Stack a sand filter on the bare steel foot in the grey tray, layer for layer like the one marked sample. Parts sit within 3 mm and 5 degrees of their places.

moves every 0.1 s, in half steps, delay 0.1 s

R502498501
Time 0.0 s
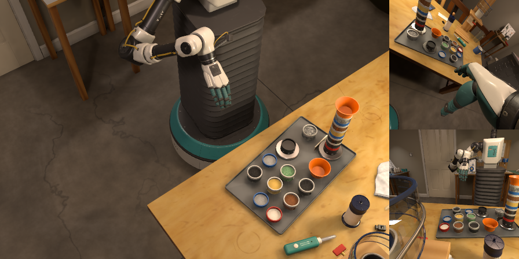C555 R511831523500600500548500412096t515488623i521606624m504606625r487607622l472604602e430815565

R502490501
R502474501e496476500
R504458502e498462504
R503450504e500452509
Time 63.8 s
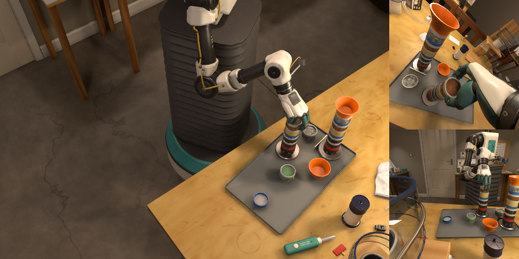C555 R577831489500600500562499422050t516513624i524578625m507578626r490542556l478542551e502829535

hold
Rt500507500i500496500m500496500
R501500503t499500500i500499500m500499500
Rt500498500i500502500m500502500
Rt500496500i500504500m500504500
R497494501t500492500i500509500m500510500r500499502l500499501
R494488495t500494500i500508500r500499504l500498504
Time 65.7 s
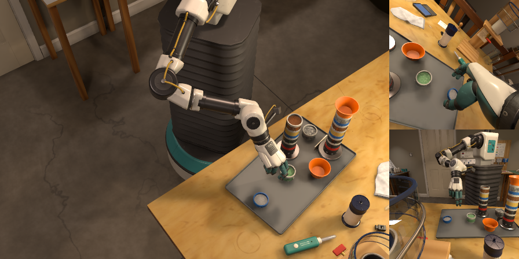C555 R552851445500600500568500426068t515505624i524588625m507588626r490540566l479539560e464786498

R463550436
R472544450498498499500
R481536468
R489526483
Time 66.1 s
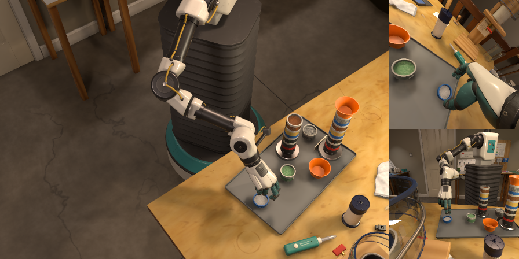C555 R547860435500600500569500427068t515505624i524588625m507588626r490540566l479539560e466793500

R496516495
R497508501
hold
hold
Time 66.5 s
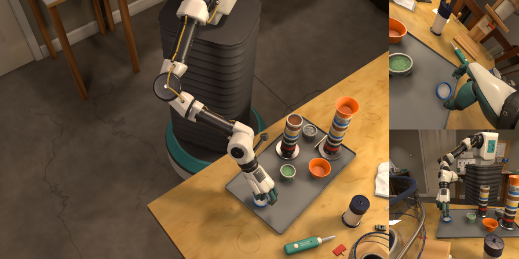C555 R546862434500600500569500427068t515505624i524588625m507588626r490540566l479539560e467796502

hold
R501506503
R499516502
R499532502
R498540504
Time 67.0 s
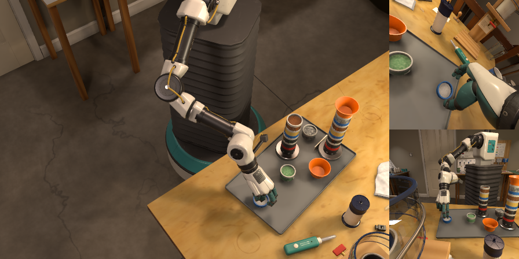C555 R546866434500600500569500427068t515505624i524588625m507588626r490540566l479539560e469799503

R500542504
R501534503
R501522503
R499514502
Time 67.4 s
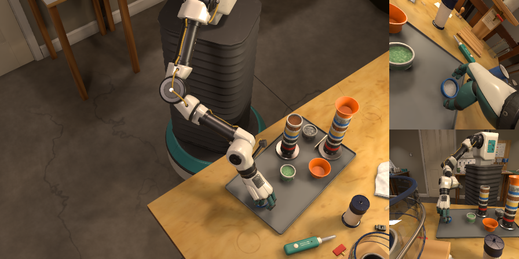C555 R546873435500600500569500427068t515505624i524588625m507588626r490540566l479539560e473806507

hold
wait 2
R501496503
hold
Rt500512500i500488500m499488499
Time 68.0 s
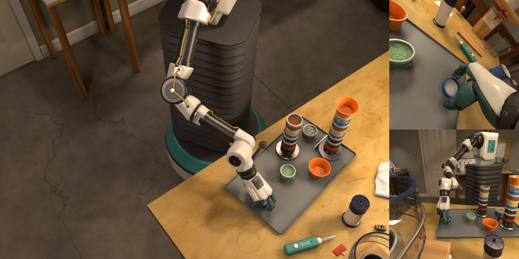C555 R546874435500600500569500427068t515505624i524588625m507588626r490540566l479539560e473806507

hold
Rt500506500i500494500m500493500
Rt500503500m500500499r500500499
Rt500509499i500498500m500498499r500500497l500500498
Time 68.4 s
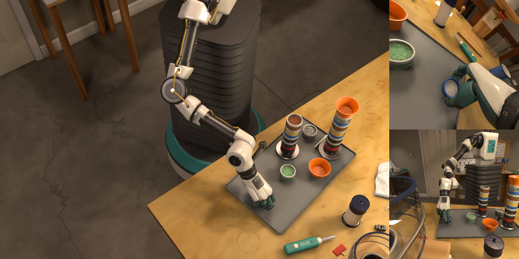C555 R546874435500600500569500427052t515512625i524580625m506580625r490540566l479539559e473806507

Rt501514498i499495499m500495498l501500497
R501494503m500494499r500500497
R501490503t501514498i499491499m500491499r500500497l501501497
R502478505r500500497
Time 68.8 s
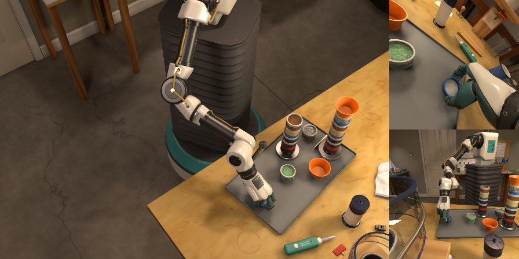C555 R546874435500600500569500427050t515515624i523580625m506580625r490540562l479539556e473806507

R504466509r500500497l500500498
R511450514r500501497l500500498
R519438525
R527424534r500501497l500501498
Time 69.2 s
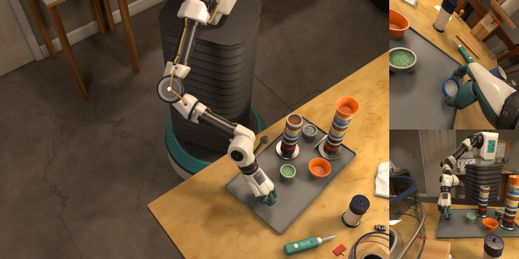C555 R548866437500600500569499427049t515514624i524579625m506579625r490541559l479540553e469801504

R535416545502502501500
R539414551
R543414556t501515498r500501499l500501499
R544416559
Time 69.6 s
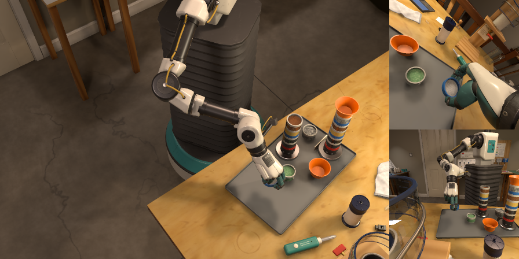C555 R556849447500600500568500427049t515514624i524579625m506579625r490541557l478541552e466791499

R546414559
R544416563r499501499
R543416565
R540420570500498500500
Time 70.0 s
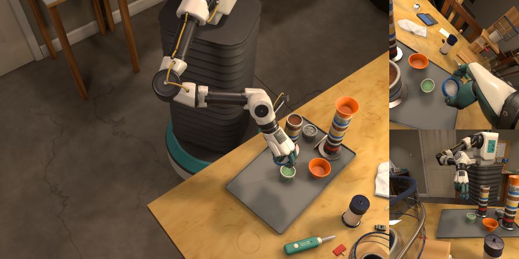C555 R564833459500600500568500427049t515514624i524579625m506579625r490543556l478541551e469789497

R540426572500494500500
R537436577500492500500
R535448581502492501500
R532464582501492503500
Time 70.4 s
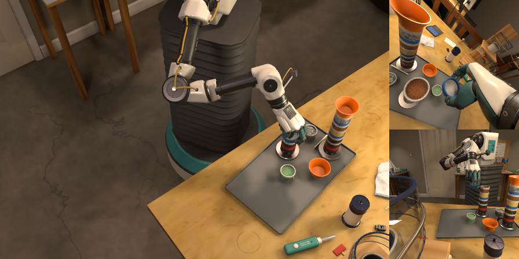C555 R571820473500600500571500429049t515514624i524579625m506579625r489543556l478541551e480803502

R529480575499492502500
R523492566500492500500
R515502550500494500500
R508506533
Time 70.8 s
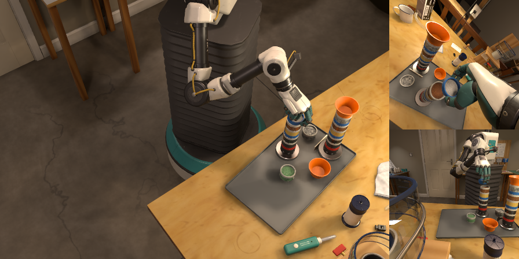C555 R576818487500600500574500433049t515514624i524579625m506579625r489543556l478541551e496819516

R505506521499498502500
R503504511
R503502508502498501500
hold
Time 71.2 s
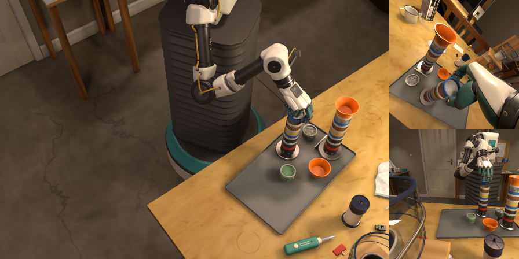C555 R577819489499600500575500434049t515514624i524579625m506579625r489543556l478541551e499822521

R501496503500500500500
hold
hold
R501498503
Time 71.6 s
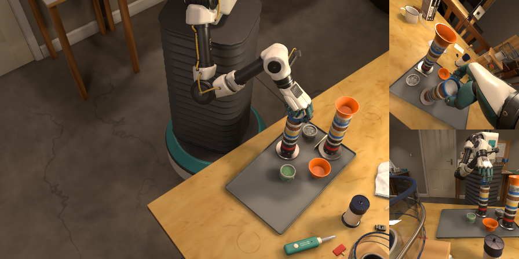C555 R577819489499600500575501434049t515514624i524579625m506579625r489543556l478541551e499822521

R501500503
R501510503
R500520504
R500522504
R502516505
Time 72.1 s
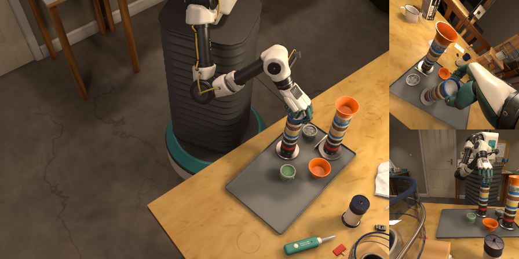C555 R577823489499600500575501434049t515514624i524579625m506579625r489543556l478541551e498823523

R503508504
R501506503
R498504499
R495502497
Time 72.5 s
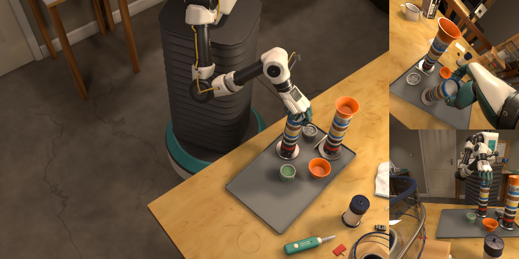C555 R577825489499600500575501434049t515514624i524579625m506579625r489543556l478541551e497824524

R496500498
R499500502
R503502504
R503504504
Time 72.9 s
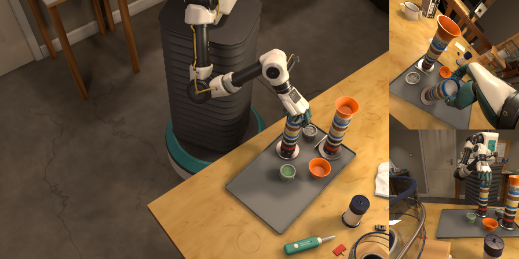C555 R576826489500600500575500434049t515514624i524579625m506579625r489543556l478541551e496823523

hold
hold
hold
R501502503t500507500i500496500m500496500
Rt499500500i500499500m500499500
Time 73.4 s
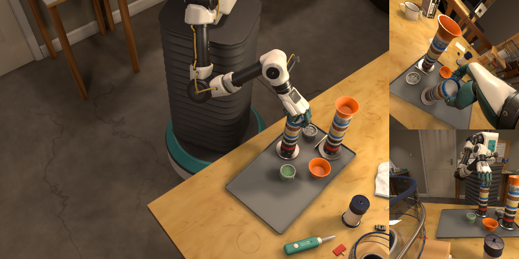C555 R576826489500600500575500434051t515513624i524579625m506579625r489543556l478541551e496824524

Rt500498500i500502500m500502500
Rt500496500i500505500m500504500
R504496505500498500500t500493500i500509500m500509500r500499502l500500502
R509488509r501497503l500499504
R520488519500492500500i500504500r500498506l500499503
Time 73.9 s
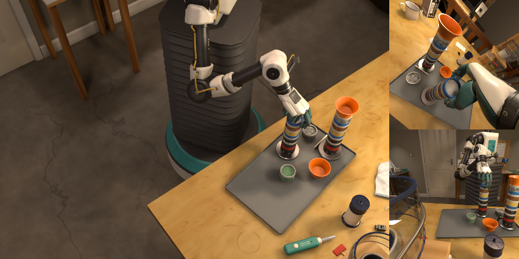C555 R577826489500600500576500435065t515506624i524587625m506587625r490541558l478541553e497824525

R532496530500486500500t500499500m500501500r500499504l501498505
R550508543500480500500l501500503
R562518554500476500500r500500502l501500502
R565530558500474500500r500500502l500500502
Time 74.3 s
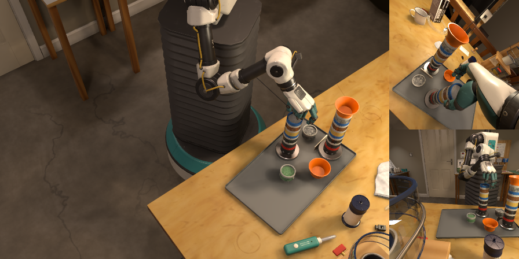C555 R584827495500600500582501443068t515505624i524588625m506588625r490540562l478540557e510829537

R558542554498474499500r500500502
R546562546498478499500r500500502
R535578536500482500500r500500502
R524590523500486500500
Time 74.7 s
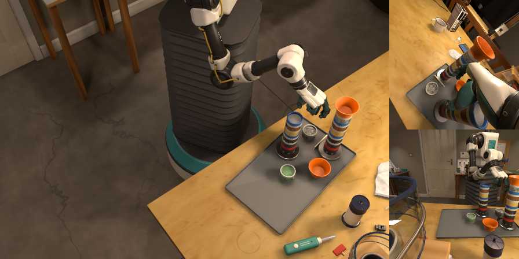C555 R595837505499600500590501457067t515505624i524588625m506588625r490540565l478539559e517831551

R519588512498490499500
R513580502499494497500
R510566498
R505548498500498500500
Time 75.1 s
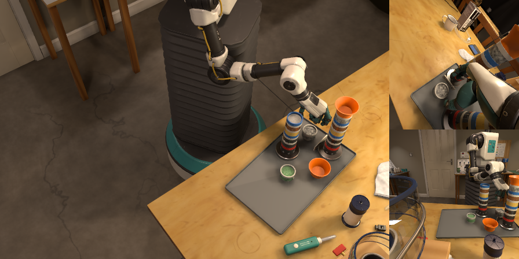C555 R599855507500600500593500463067t515505624i524588625m506588625r490540566l478540559e513833555

R502534501
R500518500
R499508502
hold
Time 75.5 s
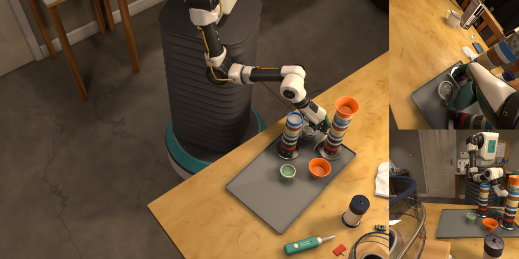C555 R600861506499600500593501464067t515505624i524588625m506588625r490540566l478540559e512833555

hold
hold
R499504502
R499512502
R496524503
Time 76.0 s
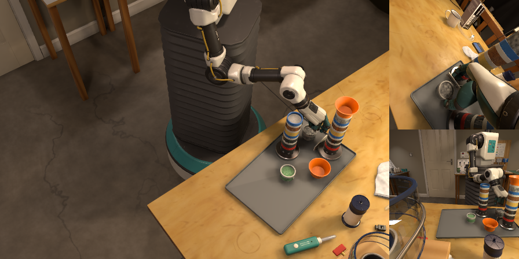C555 R599863506499600500593501464067t515505624i524588625m506588625r490540566l478540559e512833555

R496530503
R498530504
R499524502
R499516502499500497500
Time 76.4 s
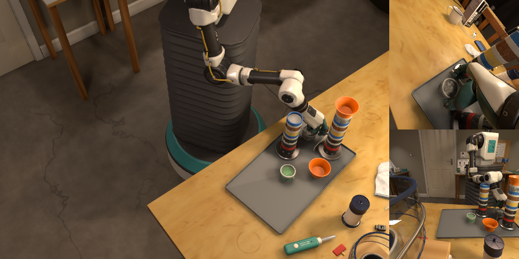C555 R599869506499600500593501464067t515505624i524588625m506588625r490540566l478540559e510833556

R499510502
hold
hold
R501498503
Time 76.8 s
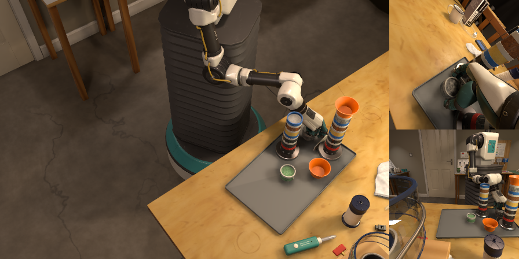C555 R599871506500600500593500464067t515505624i524588625m506588625r490540566l478540559e510833556

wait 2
Rt500512500i500488500m500488500
hold
Rt500505500i500494500m500494500
Rt500503500l501500500
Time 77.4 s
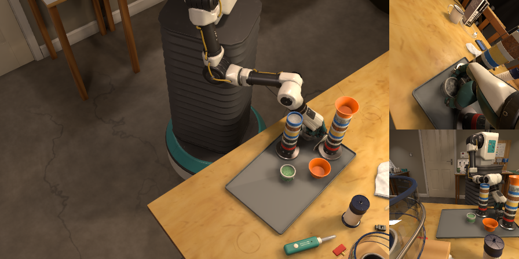C555 R599871506500600500593500464052t515513625i524580626m506580626r490540566l479540559e510833556

Rt501509499i499498500m500498499r500501498l501500498
Rt501514498i499495499m500495498r500500497
R499494502m500494498r500500497l501500497
R499490502t501514498i499491499m500491498r500500497
R499478502r500500497l501500498
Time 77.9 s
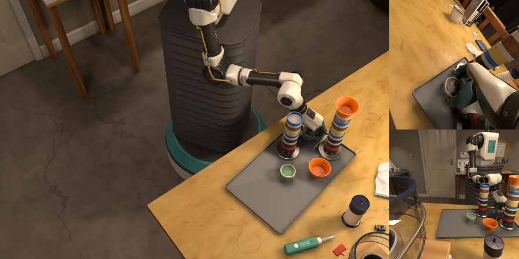C555 R599871506500600500593500464050t515515624i524579625m506580625r490540562l479540556e510833556

R500462504500498500500t500514498r500500497l500500498
R501442507500494500500m500492499r500500497l500500498
R499424511500490500500
R498406513500484500500r500501498l500501498
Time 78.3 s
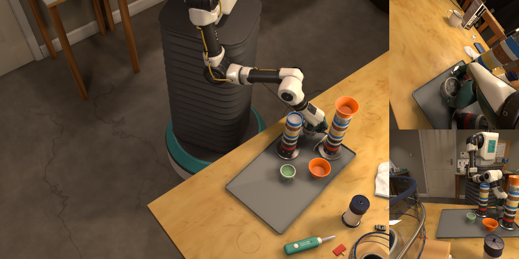C555 R599858508501600500595499468049t515514624i524579625m506579625r490540559l479540553e511833555

R496394512500480500500
R492388507499474502500
R487384500499468502500t501515498i500493499r500501498l500501499
R481384493502466501500
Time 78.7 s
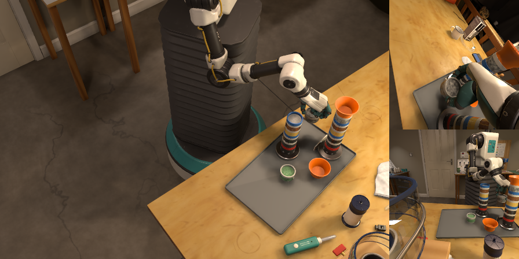C555 R598839509500600499599499484049t515514624i524579625m506579625r490541557l478541552e515831546

R478390486502464501500
R472398479502462501500r499502499
R467406472500462500500
R460420464500462500500
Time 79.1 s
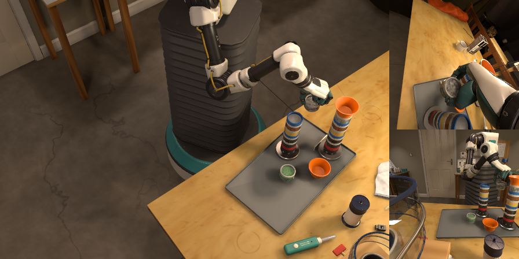C555 R592820504500600499600500509049t515514624i524579625m506579625r490543556l478542551e510821522

R452440458502464501500
R449460454503468499500
R449476454503472499500
R454488458503478499500
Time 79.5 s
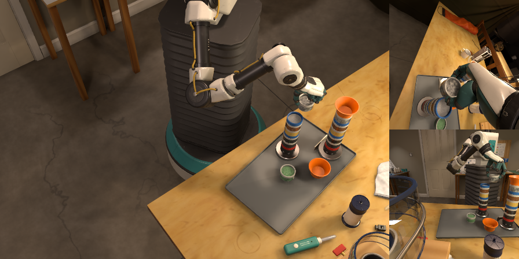C555 R581811494500600499594500534049t515514624i524579625m506579625r490543556l478542551e490799497

R465498467502484501500
R476504477502490501500
R487504486
R493502492500498500500
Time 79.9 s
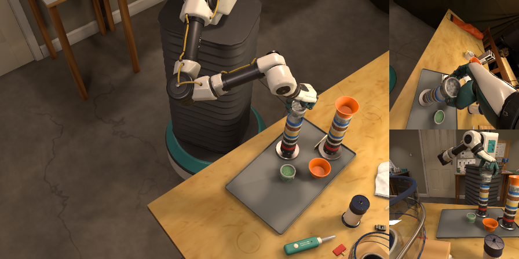C555 R577812489500600500592500539049t515514624i524579625m506579625r490543556l478542551e480785491

hold
R500498500
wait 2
R501506503
R501514503
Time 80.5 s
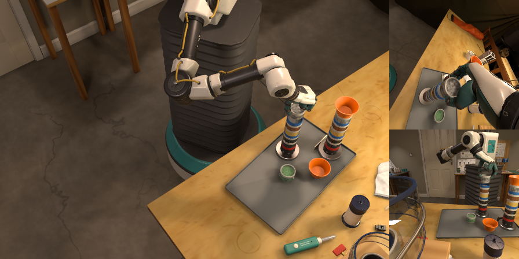C555 R576812489500600500592500540049t515514624i524579625m506579625r490543556l478542551e479784491

R499516502
R502514501
R502512501
R501512503
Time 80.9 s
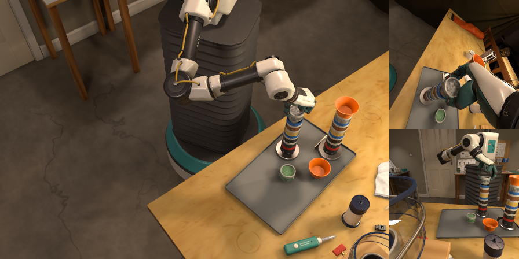C555 R576817489500600500592500540049t515514624i524579625m506579625r490543556l478542551e479787492

R501508503
R501506503
R501504503
R500504504
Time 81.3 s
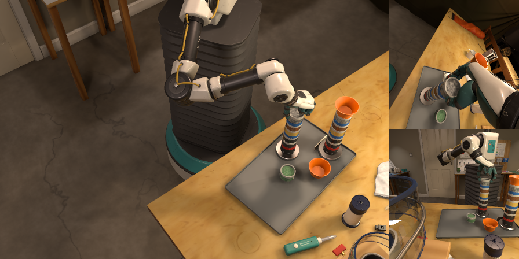C555 R576819489500600500592500540049t515514624i524579625m506579625r490543556l478542551e479788493

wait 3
Rt502514498m500493498
R501500503t501506500i499497500m500497500
Rt500499500i500501500m500501500
R502500501t500498500i500503500m500503500
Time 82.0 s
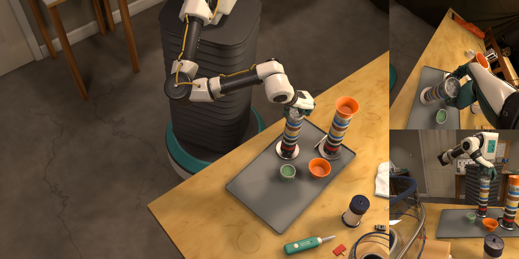C555 R576819489500600500592500540050t515513624i524579625m506579625r490543556l478542551e479788493

R503496499t500496500i500505500m500505500
R507490495500498500500t500488500i500512500m500513500r500499502l500499502
R515492483t500481500i500516500m500519500r500498506l500499503
R524502472500496500500t500485500i500513500r500499504
